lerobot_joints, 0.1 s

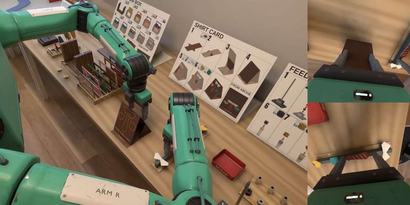R joints 71 34 -87 97 73 -84 -40, 581 -135 42, 0 0 -100, -97 -23 0, 88. L joints 80 25 -94 107 78 -85 -82, 504 42 91, 0 1 -100, 27 -96 -1, 70. Torso joints 609. Base. Camera 266 -572 751, 33 65 -68, 90 -44 1
{"right_j1.pos": 70.9, "right_j2.pos": 33.7, "right_j3.pos": -87.2, "right_j4.pos": 96.5, "right_j5.pos": 73.1, "right_j6.pos": -83.8, "right_j7.pos": -40.2, "right_grip.pos": 80, "left_j1.pos": 79.5, "left_j2.pos": 25.3, "left_j3.pos": -94.2, "left_j4.pos": 107.1, "left_j5.pos": 78.3, "left_j6.pos": -85.0, "left_j7.pos": -81.6, "left_grip.pos": 63, "t1.pos": 608.7, "forward.pos": 0.0, "left.pos": 0.0, "turn_left.pos": 0.0}

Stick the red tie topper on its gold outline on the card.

{"right_j1.pos": 70.7, "right_j2.pos": 33.7, "right_j3.pos": -87.3, "right_j4.pos": 96.6, "right_j5.pos": 72.8, "right_j6.pos": -83.5, "right_j7.pos": -40.1, "right_grip.pos": 67, "left_j1.pos": 79.5, "left_j2.pos": 25.3, "left_j3.pos": -94.1, "left_j4.pos": 107.1, "left_j5.pos": 78.3, "left_j6.pos": -85.0, "left_j7.pos": -81.6, "left_grip.pos": 63, "t1.pos": 608.5, "forward.pos": 0.0, "left.pos": 0.0, "turn_left.pos": 0.0}
